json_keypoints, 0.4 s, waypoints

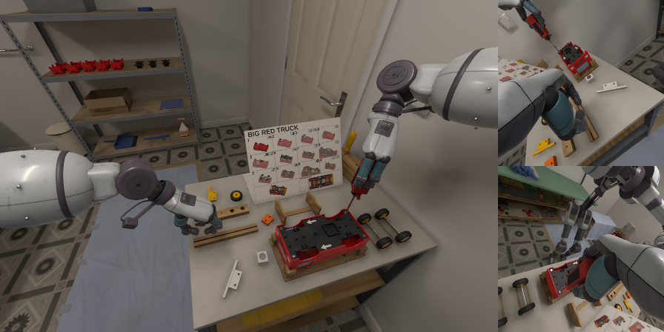R 608 -319 271, 0 0 -100, -84 54 0, 38, tips 20 27 153, 34 82 155, 9 90 155. L 517 151 116, 0 -1 -100, -12 99 -1, 4, tips 24 -41 134, 27 -76 136, 9 -54 93. Base. Camera 194 2 664, 76 2 -66, 2 -100 0
{"right": {"points": [608.4, -318.9, 391.5, 632.6, -334.5, 271.4, 583.6, -302.8, 271.6], "thumb": [20.1, 27.0, 152.7], "index": [33.7, 81.6, 155.0], "middle": [9.1, 89.8, 155.0]}, "left": {"points": [516.3, 151.6, 235.9, 515.2, 162.5, 115.9, 518.1, 139.1, 116.0], "thumb": [24.1, -41.1, 133.8], "index": [26.5, -75.9, 135.7], "middle": [8.9, -54.3, 93.1]}, "base": [0.0, 0.0, 0.000]}

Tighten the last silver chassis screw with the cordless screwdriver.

{"right": {"points": [608.1, -318.2, 386.1, 625.8, -329.8, 266.0, 589.9, -306.0, 266.1], "thumb": [24.1, 60.0, 142.7], "index": [31.4, 63.5, 149.4], "middle": [8.8, 73.6, 149.0]}, "left": {"points": [516.2, 151.7, 235.9, 515.1, 162.6, 115.9, 518.0, 139.2, 116.0], "thumb": [24.1, -41.0, 133.8], "index": [26.6, -75.4, 135.7], "middle": [8.9, -54.3, 92.7]}, "base": [0.1, -0.1, 0.000]}
